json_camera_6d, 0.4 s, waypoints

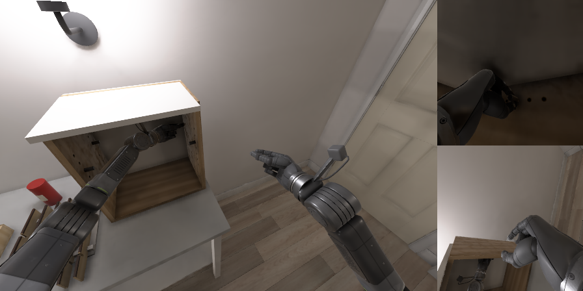R 117 23 485, -82 -35 44, 51 -13 85, 15, tips 15 25 124, 15 69 125, 6 43 74, -10 41 66, -21 39 59. L -178 -96 758, 88 -29 37, 42 16 -89, 1, tips 15 -35 124, 16 -57 125, 7 -45 63, -10 -43 56, -22 -42 51. Base. Head 0 38. Camera 641, 0 -79 -62
{"right": {"position": [0.117, 0.023, 0.485], "rotation": [0.243, -0.927, -0.286, 0.513, -0.128, 0.849], "gripper": 0.015, "thumb": [0.015, 0.025, 0.124], "index": [0.015, 0.069, 0.125], "middle": [0.006, 0.043, 0.074], "ring": [-0.010, 0.041, 0.066], "little": [-0.021, 0.039, 0.059]}, "left": {"position": [-0.178, -0.096, 0.758], "rotation": [-0.200, -0.943, -0.265, 0.424, 0.160, -0.891], "gripper": 0.001, "thumb": [0.015, -0.035, 0.124], "index": [0.016, -0.057, 0.125], "middle": [0.007, -0.045, 0.063], "ring": [-0.010, -0.043, 0.056], "little": [-0.022, -0.042, 0.051]}, "base": [0.000, 0.000, 0.000], "head": [0.000, 0.664]}

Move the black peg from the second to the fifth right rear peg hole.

{"right": {"position": [0.118, 0.023, 0.485], "rotation": [0.244, -0.926, -0.287, 0.512, -0.128, 0.849], "gripper": 0.016, "thumb": [0.015, 0.026, 0.124], "index": [0.015, 0.069, 0.125], "middle": [0.006, 0.043, 0.074], "ring": [-0.010, 0.041, 0.064], "little": [-0.021, 0.039, 0.058]}, "left": {"position": [-0.168, -0.099, 0.758], "rotation": [-0.199, -0.944, -0.264, 0.420, 0.162, -0.893], "gripper": 0.000, "thumb": [0.020, -0.065, 0.110], "index": [0.022, -0.027, 0.109], "middle": [0.007, -0.045, 0.063], "ring": [-0.010, -0.042, 0.057], "little": [-0.022, -0.042, 0.050]}, "base": [0.000, 0.000, 0.000], "head": [0.001, 0.663]}
